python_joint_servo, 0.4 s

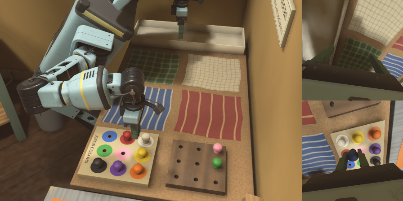R joints 106 119 -56 118 107 -99 12, 266 -565 917, 1 0 -100, -14 -99 0, 31. L joints 147 19 -85 104 113 -97 87, 431 29 961, 0 0 -100, 0 -100 0, 110. Torso joints 264. Base. Camera 346 -1299 1730, -3 74 -67, 100 3 -1
right.servo_j([1.847, 2.078, -0.970, 2.066, 1.860, -1.734, 0.206])
right.gripper.move(0.031)
left.servo_j([2.572, 0.330, -1.479, 1.810, 1.972, -1.686, 1.520])
left.gripper.move(0.110)
torso.move(0.264)
base.move(0.000, 0.000, 0.000)

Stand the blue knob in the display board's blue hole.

right.servo_j([1.961, 2.330, -1.025, 2.302, 1.944, -1.731, 0.189])
right.gripper.move(0.026)
left.servo_j([2.573, 0.329, -1.479, 1.809, 1.973, -1.687, 1.520])
